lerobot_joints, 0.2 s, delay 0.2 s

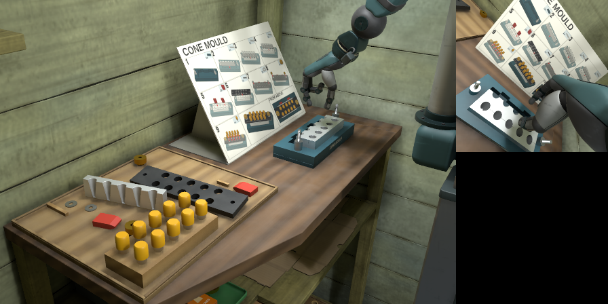R joints -83 22 124 0 -6, 107 489 118, 5 -6 -100, 4 100 -6, 20, tips 15 22 125, 15 71 126, 6 43 74. Torso joints 624. Base. Camera -925 46 515, 74 51 -44, 58 -82 1
{"j1.pos": -83.1, "j2.pos": 22.2, "j3.pos": 124.1, "j4.pos": -0.2, "j5.pos": -5.8, "grip.pos": 21, "thumb_x.pos": 15.0, "thumb_y.pos": 21.9, "thumb_z.pos": 124.6, "index_x.pos": 15.3, "index_y.pos": 71.1, "index_z.pos": 125.6, "middle_x.pos": 6.3, "middle_y.pos": 43.4, "middle_z.pos": 74.2, "t1.pos": 623.7, "forward.pos": 0.0, "left.pos": 0.0, "turn_left.pos": 0.0}

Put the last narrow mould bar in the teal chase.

{"j1.pos": -83.2, "j2.pos": 22.2, "j3.pos": 124.1, "j4.pos": -0.2, "j5.pos": -5.7, "grip.pos": 21, "thumb_x.pos": 15.0, "thumb_y.pos": 22.0, "thumb_z.pos": 124.6, "index_x.pos": 14.6, "index_y.pos": 71.0, "index_z.pos": 125.4, "middle_x.pos": 5.7, "middle_y.pos": 43.5, "middle_z.pos": 73.5, "t1.pos": 623.7, "forward.pos": -39.2, "left.pos": 0.0, "turn_left.pos": 0.0}
